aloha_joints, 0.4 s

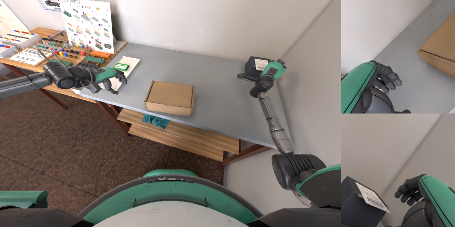R joints 24 28 -3 74 -57 -38 83, 645 -531 901, 57 -54 -62, 47 -41 79, 53, tips 15 13 125, 21 81 126, 4 80 125, -12 81 122, -27 81 109. L joints 87 78 -99 116 65 -26 20, 511 239 917, 21 -12 -97, -84 48 -24, 47, tips 15 -16 124, 21 -78 126, 4 -78 125, -12 -78 122, -28 -80 110. Torso joints 267. Base. Head 0 52. Camera 116 0 1306, 53 0 -85, 0 -100 0
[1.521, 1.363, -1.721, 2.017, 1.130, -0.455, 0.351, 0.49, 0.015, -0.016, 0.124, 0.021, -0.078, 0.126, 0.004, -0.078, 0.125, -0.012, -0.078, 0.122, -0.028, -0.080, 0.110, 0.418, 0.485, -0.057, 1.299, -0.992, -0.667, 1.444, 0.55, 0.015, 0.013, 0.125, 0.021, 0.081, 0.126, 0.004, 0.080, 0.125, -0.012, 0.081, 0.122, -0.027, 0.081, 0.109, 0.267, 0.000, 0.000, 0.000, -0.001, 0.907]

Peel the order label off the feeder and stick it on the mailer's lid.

[1.521, 1.363, -1.721, 2.018, 1.130, -0.455, 0.351, 0.49, 0.015, -0.016, 0.124, 0.021, -0.078, 0.126, 0.003, -0.079, 0.125, -0.012, -0.078, 0.122, -0.028, -0.080, 0.110, 0.548, 0.451, -0.101, 1.064, -1.156, -0.615, 1.612, 0.30, 0.015, 0.026, 0.125, 0.021, 0.069, 0.126, 0.004, 0.069, 0.125, -0.012, 0.069, 0.122, -0.027, 0.071, 0.109, 0.267, 0.000, 0.000, 0.000, -0.003, 0.905]
